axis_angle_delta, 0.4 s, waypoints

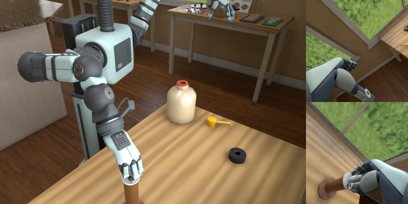R 489 -567 170, 1 0 -100, 89 -46 1, 18, tips 13 21 104, 20 54 105, 5 51 106, -8 34 55. L 506 244 367, 0 0 -100, -100 0 0, 81, tips 13 10 103, 18 -89 104, 3 -89 105, -11 -90 102. Base. Camera 718 -918 641, -36 76 -54, 90 43 0

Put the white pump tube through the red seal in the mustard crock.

right position: 0.0 0.0 0.0; gripper: 0.0; thumb: 0.0 0.3 0.0; index: 0.0 -0.9 0.0; middle: 0.0 -0.3 -0.1; ring: 0.0 0.0 -0.1
left position: 0.0 0.0 0.0; rotation: -0.95 -0.30 -0.01 0.1
base: 0.0 0.0 0.0
